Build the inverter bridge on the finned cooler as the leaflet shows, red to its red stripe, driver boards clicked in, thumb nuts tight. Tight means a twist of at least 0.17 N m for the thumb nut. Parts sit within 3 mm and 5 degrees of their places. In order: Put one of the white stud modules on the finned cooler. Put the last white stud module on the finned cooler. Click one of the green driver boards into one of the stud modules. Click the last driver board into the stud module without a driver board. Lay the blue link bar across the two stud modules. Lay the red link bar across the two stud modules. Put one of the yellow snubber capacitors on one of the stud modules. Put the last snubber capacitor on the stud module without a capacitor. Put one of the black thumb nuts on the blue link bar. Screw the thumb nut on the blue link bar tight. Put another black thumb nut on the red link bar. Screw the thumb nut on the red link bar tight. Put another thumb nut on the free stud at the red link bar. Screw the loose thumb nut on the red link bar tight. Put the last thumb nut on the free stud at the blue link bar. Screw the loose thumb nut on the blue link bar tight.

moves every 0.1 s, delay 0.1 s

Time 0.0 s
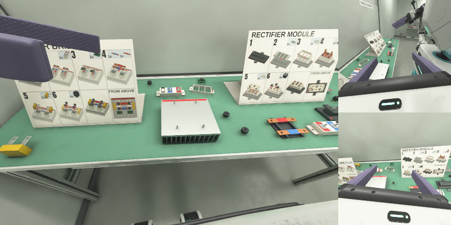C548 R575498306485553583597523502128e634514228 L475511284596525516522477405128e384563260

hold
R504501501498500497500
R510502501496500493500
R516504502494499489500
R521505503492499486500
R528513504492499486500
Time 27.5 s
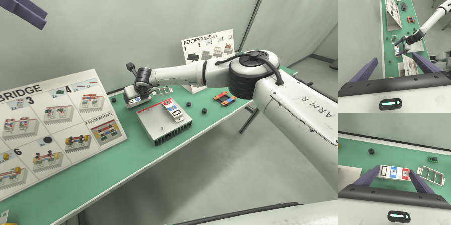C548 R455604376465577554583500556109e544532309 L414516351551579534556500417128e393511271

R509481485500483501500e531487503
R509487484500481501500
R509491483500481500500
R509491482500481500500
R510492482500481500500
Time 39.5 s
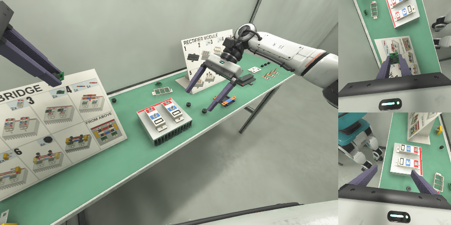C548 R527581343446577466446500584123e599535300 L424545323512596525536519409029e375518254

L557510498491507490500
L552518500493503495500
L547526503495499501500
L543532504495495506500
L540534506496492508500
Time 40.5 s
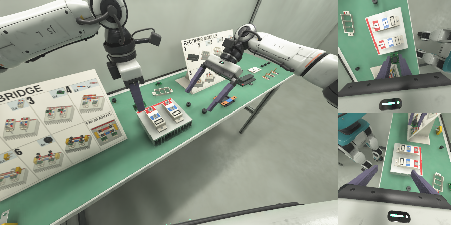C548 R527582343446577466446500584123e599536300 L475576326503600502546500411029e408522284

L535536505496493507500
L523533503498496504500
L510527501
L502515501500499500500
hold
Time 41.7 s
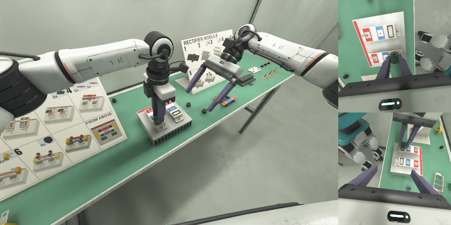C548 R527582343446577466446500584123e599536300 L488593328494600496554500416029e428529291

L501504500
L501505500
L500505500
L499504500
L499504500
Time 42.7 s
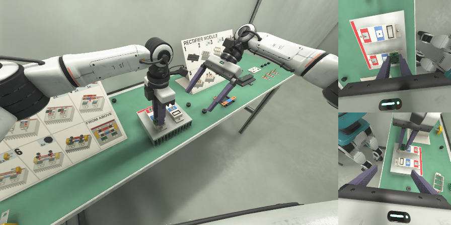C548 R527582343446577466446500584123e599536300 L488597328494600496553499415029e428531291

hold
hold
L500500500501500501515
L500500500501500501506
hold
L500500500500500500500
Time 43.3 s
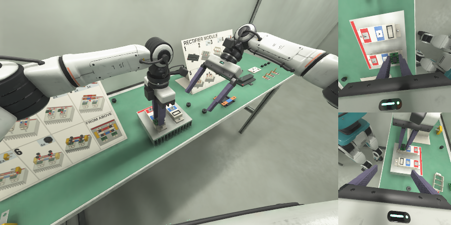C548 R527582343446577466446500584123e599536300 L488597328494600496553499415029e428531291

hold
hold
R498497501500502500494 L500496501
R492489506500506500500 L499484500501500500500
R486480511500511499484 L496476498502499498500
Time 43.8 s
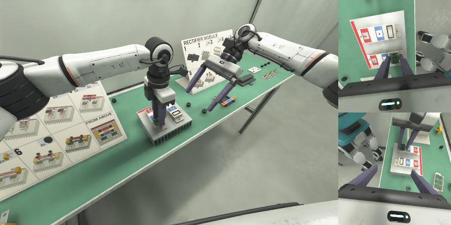C548 R527581343446577466447500585123e599535300 L488596328494600496553499415035e428530291

R481472514500515499500 L490478494505496492500
R478468516501517499474 L483485491508494488500
R477467518501518499500 L480491490510493486500
R478467518500518500491 L480495489510493486500
R478467518500518500500 L480496489510493486500
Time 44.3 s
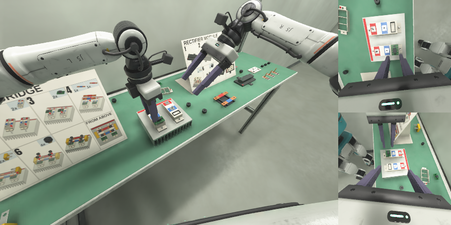C548 R517566351440578483473500596097e597529301 L482586325510599508560501420035e409528285

R478467518501519499490 L480496490510493486500
R479467518501519499500 L479496490510494487500
R479467517500518500490 L479495490511494488500
R480468518500518500500e485476501 L479495490512493488500
R481470517500517499496 L481495490511494489500
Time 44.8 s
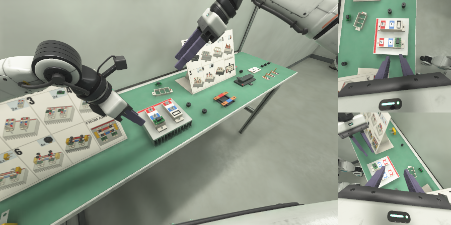C548 R505548361439579505508500600068e591518302 L470584319532589531570500428035e382535266

R485476513500513499500 L485496492508495491500
R491485508501509500500 L490497496506497495500
R497493505 L496499498503499498500
R500498501500501500500
L500501500499500500500
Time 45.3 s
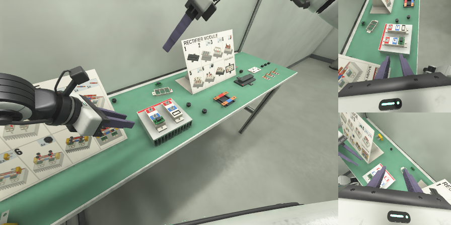C548 R498537367442579518529500596064e584510302 L463582315541579547575501434035e370539248

hold
hold
B498500499
B490500493
L500499500 B476500483
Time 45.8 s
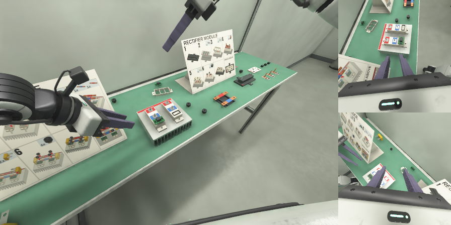C548 R498537367442580517529500596064e584510302 L463582315541579546575500434035e371538248

B463501474
R502498497 B452502467
B445502461
L500500500 B441502458
R501499499 L501500500 B440502458
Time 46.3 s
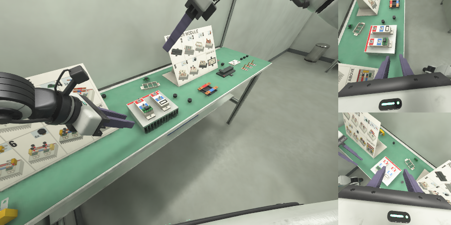C548 R498537367442580517529500596064e584510302 L463582315541579546575500434035e371538248

B443502461
B450502465
B460501471
L499501501 B472501479
R499502502 B486500489
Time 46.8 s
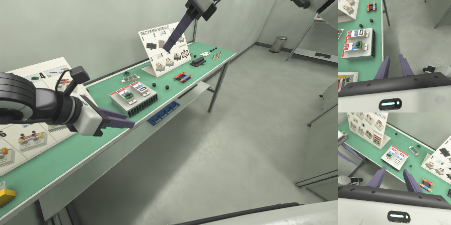C548 R498537367442579518529500596064e584510303 L463582316540579546575500434035e371539249

R498502502 B497500495
B501500491
B501500479
B500500467
R502499499 B499500457
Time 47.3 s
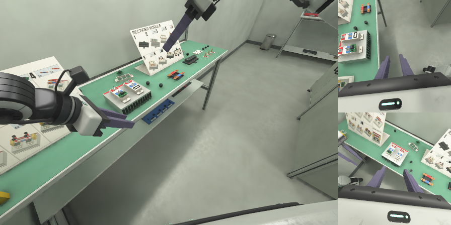C548 R498537367442580517529500596064e584510302 L463582315541579546575500434035e371538248

B499500448
R501500500 B500500440
L501500500 B500500434
R501500500 B500500429
B500500425
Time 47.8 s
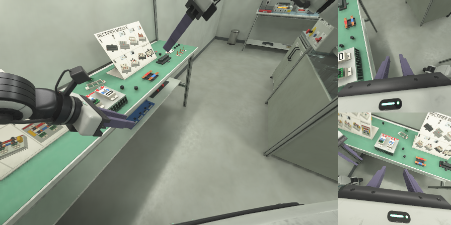C548 R499537367442580518529500596064e585510302 L464582315541579546575500434035e371539249

B500500423
B500500424
B500500426
B500500429
B500500434
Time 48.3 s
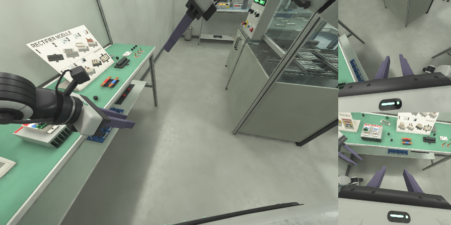C548 R499537367442579518529500596064e585510302 L464582315541579546575500434035e371539249

B500500441
B500500449
R499500500 B500500458
B500500468
R499500500 L499500500 B500500479
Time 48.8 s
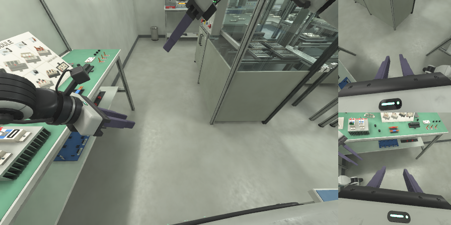C548 R498537367442579517529500596064e584510302 L464582315540579546575500434035e371539249

B500500490
R498500500 B501500500
L499500500 B505500510
L499500500 B511500518
B517500526
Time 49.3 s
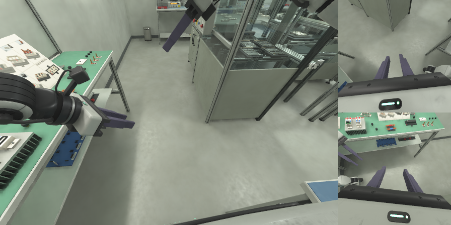C548 R498537367442579518529500596064e584510303 L463582316540579546575500434035e370539249

R499501501 B522500534
L499500500 B526501542
R498500500 B530502550
B533502556
B537502561
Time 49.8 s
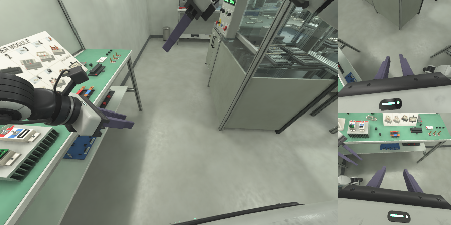C548 R498537367442579517529500596064e584510303 L463582315540579546575500434035e370538248

B540502566
L499501500 B543503571
B545503575
R498500500 B547503578
L500500500 B548504579
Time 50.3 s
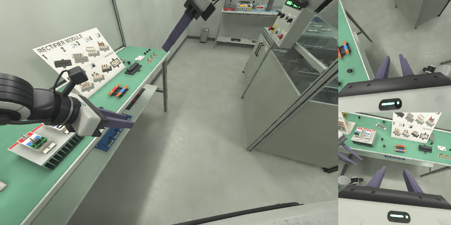C548 R498537367442580517529500596064e584510303 L463582315540579546575500434035e370538248

B549504580
B549504580
B548503579
B546503578
B545503575
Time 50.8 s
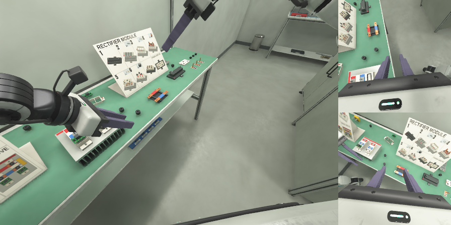C548 R497537367442580517529500596064e583510302 L463582315541579546575500434035e370538248

B543503571
B541503567
B537502562
B534502556
R501499499 B530501549
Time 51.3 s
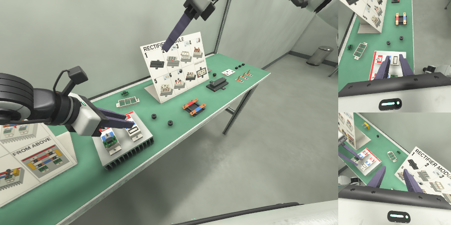C548 R497537367442580517529500596064e584510302 L463582315541579546575500434035e370538248

L501500500 B525501542
B521501535
R501499499 B516501527
B511500518
B506500510
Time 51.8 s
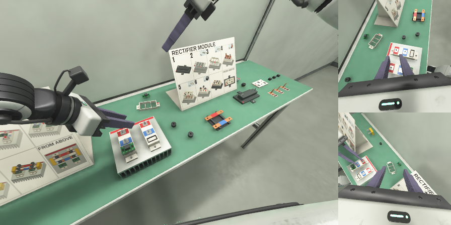C548 R498537367442580517529500596064e584510302 L463582315541579546575500434035e371539248

R502500499 L501499500
hold
hold
R500500500
L500500500
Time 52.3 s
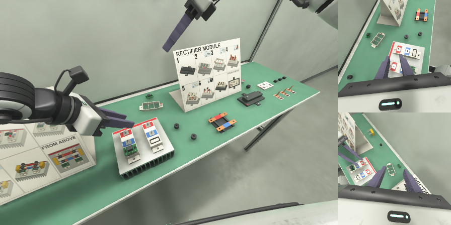C548 R498537367442580517529500596064e584510302 L463582316541579546575500434035e370539248

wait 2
R495511504500504500500
R489524509500509500500
R484535512500513499500
R481540514500516499500
R480542515500517499500
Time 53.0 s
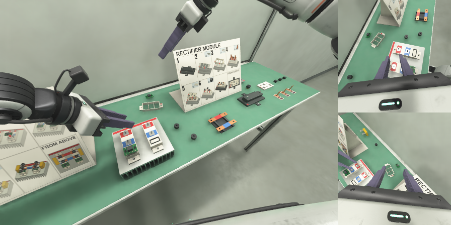C548 R494546370445580524540500592064e583512304 L463582315540579546575500434035e370539248

R480543516500517500500
R480543516500517500500
R480543515500516500500
R480542515500516500500
R481543515499517499500
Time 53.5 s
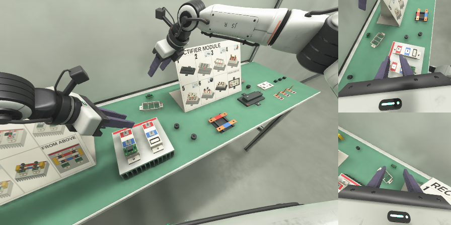C548 R482570379456581539567500574064e573517308 L463582315540579546575500434035e371538248

R481543515500517499500e461511505
R481543515500517500500e459514503
R483543514500516500500
R485542513500515499500
R490536508500510500500
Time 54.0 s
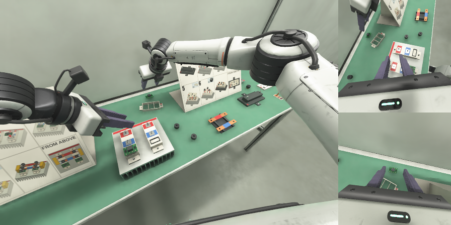C548 R472594386471582549587501550064e552526310 L463582315540579546575500434035e371538248

R496527503501504500500
R501514502
hold
hold
R500500500
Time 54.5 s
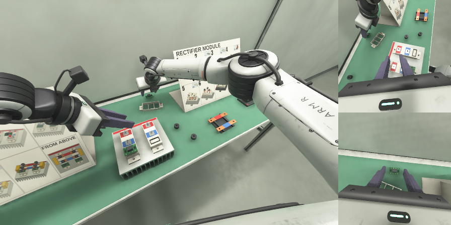C548 R469606389476582552591500542064e543533309 L463582315540579546575500434035e371539248

R500501501
R499507503
R498514505500498500500
R497518506
R498516507500498500500
R498510504
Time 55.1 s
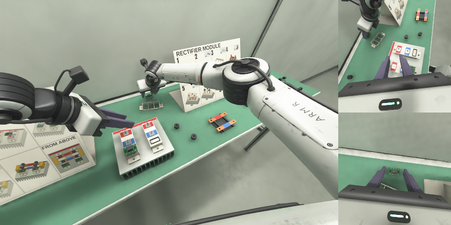C548 R469612391475582552590500544064e541538308 L463582315540579546575500434035e370539248

hold
hold
hold
R500500500500500500467
hold
hold
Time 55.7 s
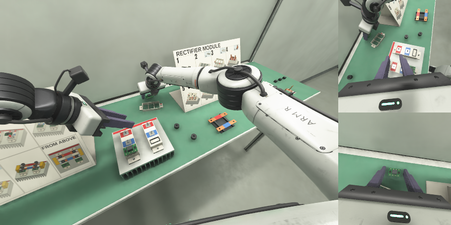C548 R468614392474582551589500545064e539540308 L463582315541579546575500434035e371539248

hold
R500500500
hold
R500493500 L493500499
R500480500 L482500497
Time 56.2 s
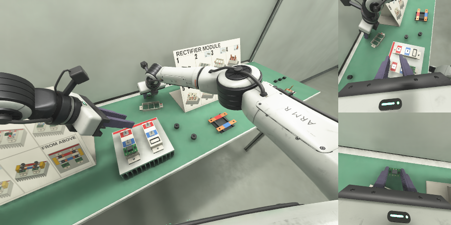C548 R468614391474582551589500545043e539540308 L463582315541579546575500434035e370539248

R502471492 L469500495
R505471477 L459500493
R507476464 L460500494
R509484456 L468500495
R510490453 L480500497
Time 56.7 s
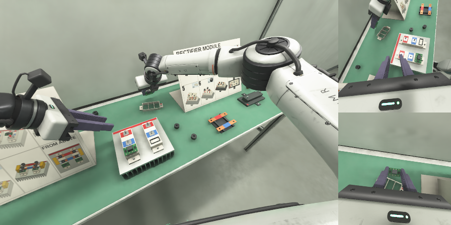C548 R470600380474581552589500545043e549527310 L444582313541579546575500434035e364537230

R510491452e522475497 L492500499
R510491451e519475495
R510492451
R510492452
R510491452499501500500
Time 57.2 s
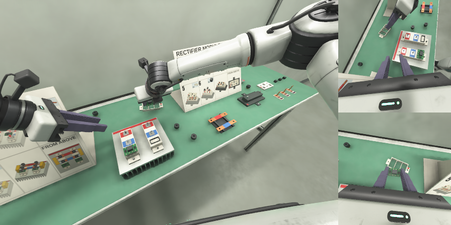C548 R476595353474581552589500545043e562514308 L441582312541579546575500434035e363537225

R510490451e508484494
R509491451e505483494
R509491452e503487495
R510491452e500487495
R510492452e497488495
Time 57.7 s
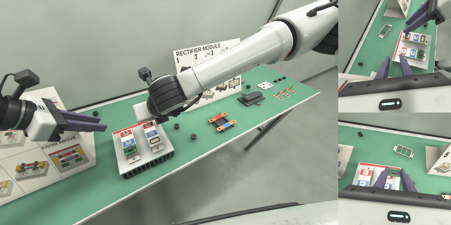C548 R481589327474581552590500544043e567506305 L441582312541579546575500434035e363537225

R509494451e492488495
R507501461
R504513477
R502516490
R500509497
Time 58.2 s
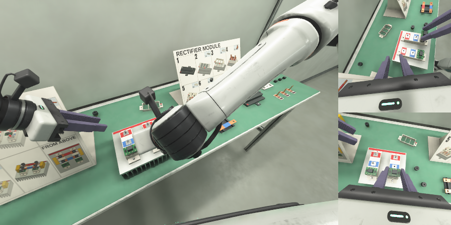C548 R485591307474582552590500544043e563502304 L441582312541579546575500434035e363537225

hold
hold
hold
R500501500
R500503500
R500504500
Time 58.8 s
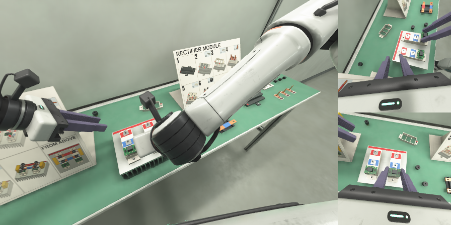C548 R485592307474582551590500544043e562504304 L441582312540579546575500434035e363537225

R500504500
R500505500
R500505500
R500505500
R500504500
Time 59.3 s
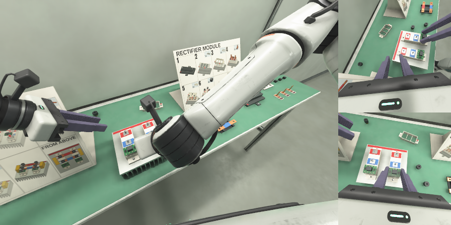C548 R485595307474582551590500544043e561506305 L441582312540579546575500434035e363537225

R500503500
hold
hold
R500500500
hold
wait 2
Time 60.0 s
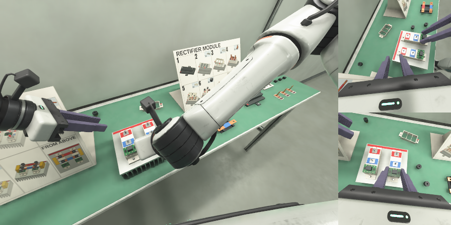C548 R485595307475582551590500544043e561506305 L441582312540579546575500434035e363537225

R500500500500500500514
R500500500500500500513
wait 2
L501500500
R501490499 L511502502500501500500
R503477498 L524504504500502500504
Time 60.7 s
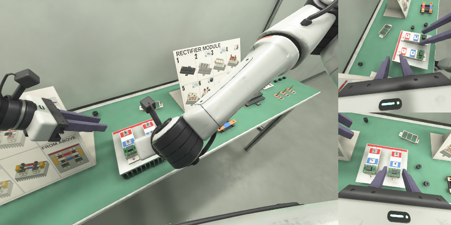C548 R485595307475582551590500544056e561506305 L442582312540579546575500434035e364537226

R511467506502500501500 L538505506501503499500
R521462518504500502500e543481486 L547506508501504499500
R527463527504499502500e554485481 L552507509501504499500
R529465532505499502500e557494480 L552507510502504499500
R531467533505499503500e556501477 L552507509502504499500
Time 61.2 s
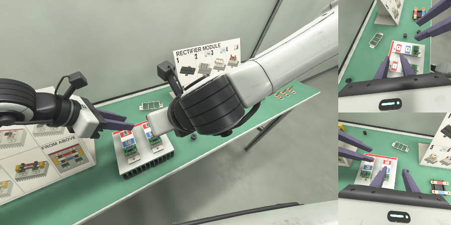C548 R495576315472578556589500545056e578498299 L465585316545578544570500429039e369541246

R531467532506499503500e553504474 L552506509501504498500
R531467533506499502500 L552506509501504498500
R530467533506500502500 L551507509501504499500e536508538
R530467533505500503500 L551507509501504499503e536506534
R531468533505499503500 L551506508502504498500
